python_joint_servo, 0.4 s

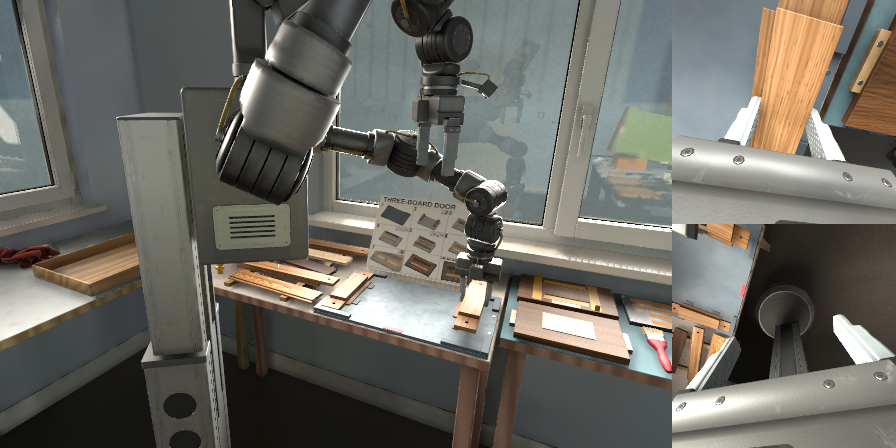R joints 154 9 -123 121 -38 44 -156, 379 -80 476, 0 0 -100, 0 -100 0, 110. L joints 81 3 -113 54 -66 5 18, 609 115 73, 2 3 -100, 80 -59 -1, 52. Torso joints 816. Base. Camera 75 -786 593, 16 94 -30, 99 -16 0
right.servo_j([2.683, 0.153, -2.155, 2.116, -0.662, 0.762, -2.719])
right.gripper.move(0.110)
left.servo_j([1.418, 0.048, -1.981, 0.943, -1.159, 0.081, 0.314])
left.gripper.move(0.052)
torso.move(0.816)
base.move(0.000, 0.000, 0.000)

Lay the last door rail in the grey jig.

right.servo_j([2.683, 0.155, -2.156, 2.118, -0.662, 0.761, -2.719])
left.servo_j([1.369, -0.027, -2.025, 0.775, -1.121, 0.124, 0.249])
left.gripper.move(0.042)
